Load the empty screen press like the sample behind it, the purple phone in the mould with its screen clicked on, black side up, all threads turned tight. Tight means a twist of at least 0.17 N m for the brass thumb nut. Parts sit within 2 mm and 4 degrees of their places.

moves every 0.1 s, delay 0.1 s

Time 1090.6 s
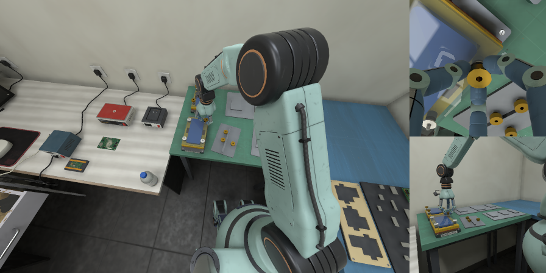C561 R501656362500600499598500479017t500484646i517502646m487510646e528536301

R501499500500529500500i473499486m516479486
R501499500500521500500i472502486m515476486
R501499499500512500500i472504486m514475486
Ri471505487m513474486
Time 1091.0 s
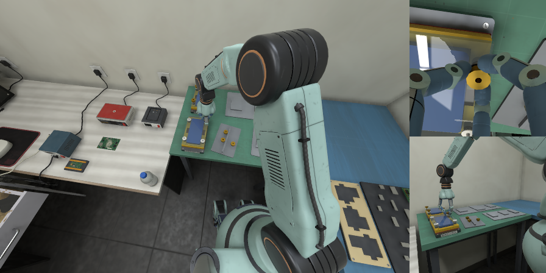C561 R501656362499600499583500444017t500484646i517499645m489513646e528536301

hold
Rt501519490i471507486m513472485
R501499499500501499500
R501499499500506499500t501519490i470508486m512472485
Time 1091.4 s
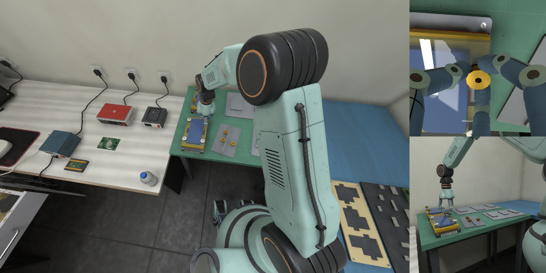C561 R501656362499600499582500442017t500484646i516500646m488512646e528536301

R501499499500511500500
R501499499500511500500
R500499499500509500500
hold
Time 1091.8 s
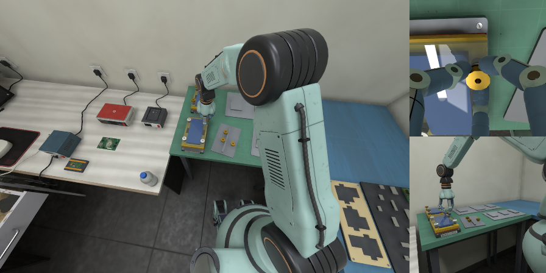C561 R501656362500600499574500433017t500484646i516501646m487512646e528536301

hold
Rt501514493i477503490m514479489
Rt500505498i493500498m505493498
Rt500499500i501501500m499500500
Rt500497500i502502500m497501500
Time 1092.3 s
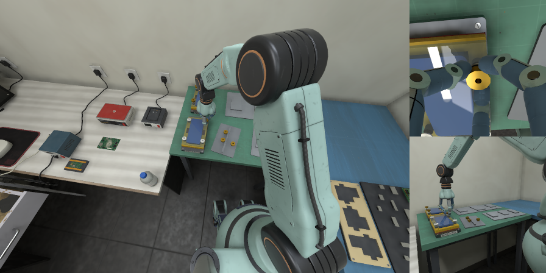C561 R501656362499600499572500431018t500484647i517500646m488514647e528536301

R501500499t500495500i503504500m494501500
Rt500495500i504507500m492500500
Rt500495500i504508500m495499500
Rt500498500i501509500m497498500
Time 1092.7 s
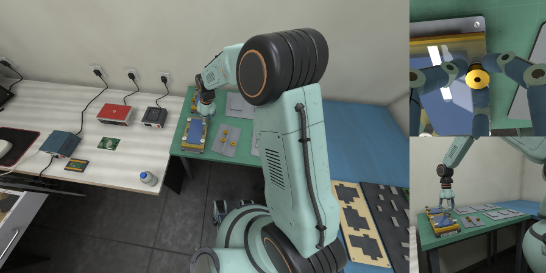C561 R501656362500600499572500430028t500478647i521505646m482514646e528536301

Ri499505500
Rm500498500
Rm500499500
hold
hold
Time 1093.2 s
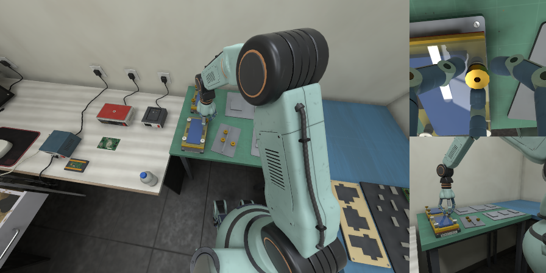C561 R501656362500600499572500430031t500477647i521511646m480512646e528536301

R501492499500498500500t500499500i500501501m499500500
R502486498500495500500
R504486496500486500500
R508491493500475500500
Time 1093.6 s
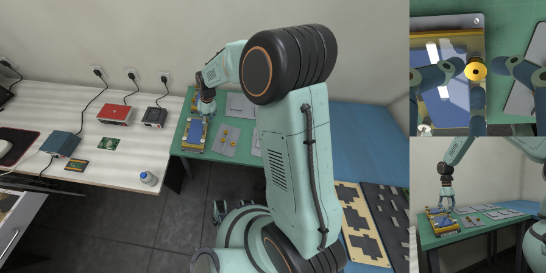C561 R502651361500600499579500438032t500476647i521512647m479512646e529533299

R512494491500464500500
R514496488500456500500
R516498486500451500500
R517500486500449500500
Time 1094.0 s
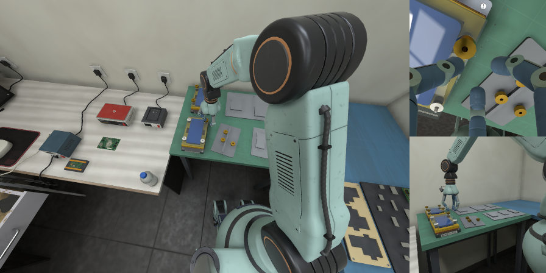C561 R506650357499600500599500486032t500476647i521512647m479512646e531530296

R517501486500448500500
R517502486500449500500
R518503485500449499500
R517503485500449499500
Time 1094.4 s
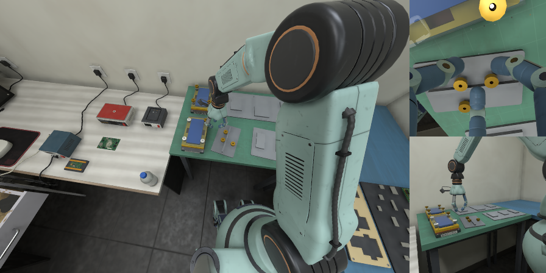C561 R515650350500600500574500567032t500476647i521512647m479512646e536525291

R517504485499448500500
R518505485499448500500
R518505485500449500500
R519506484500448499500
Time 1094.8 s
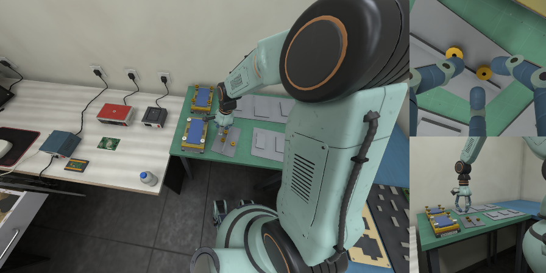C561 R523652343499600500506500600032t500476647i521512647m479512646e539522289

R520507484500448499500
R520508483500449500500
R521510482499453500500
R521511482499460499500
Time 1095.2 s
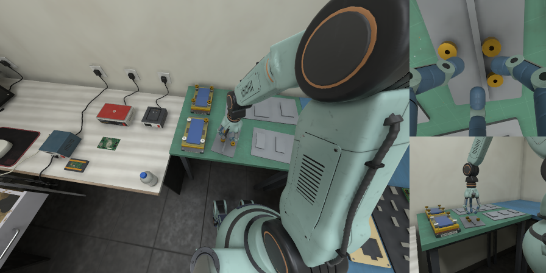C561 R532656335499600500437500577032t500476647i521512647m479512646e543521287

R517511486500474499500
R511510491500488500500
R505506496
R502502499
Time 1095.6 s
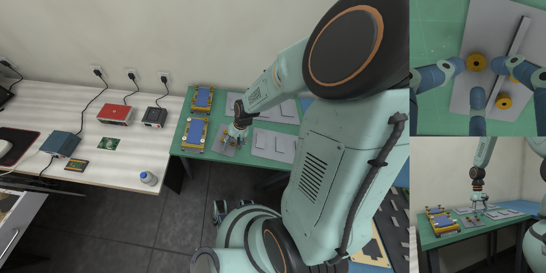C561 R537660331500600499420500560032t500476647i521512647m479512646e545521288

hold
hold
R500507500
R500513500
R500514500
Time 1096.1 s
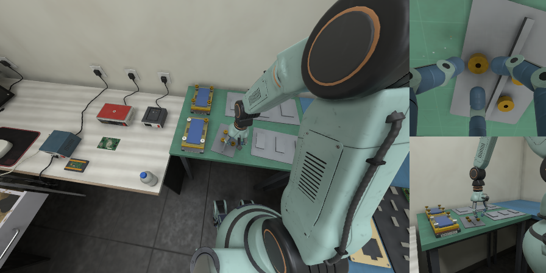C561 R537662331500600499420500560032t500476647i521512647m479512646e544523290

R500511500
R500509499
R500506500
hold
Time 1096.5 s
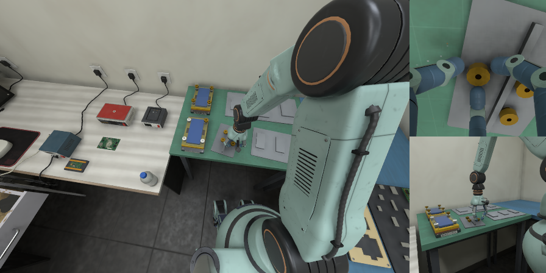C561 R537666331500600499420500560032t500476647i521512647m479512646e544525293

hold
Rt500506500i495497500m504498500
hold
Ri495497500m504498500
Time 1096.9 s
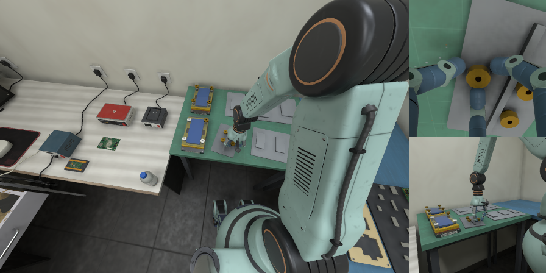C561 R537667331500600499420500560028t500478647i519511647m480511647e544525293

Rt500506500i494497499m504498500
Rt500506500i499499499m504498500
Rt500500499m502499500
Rt500505497i492495496m506496497
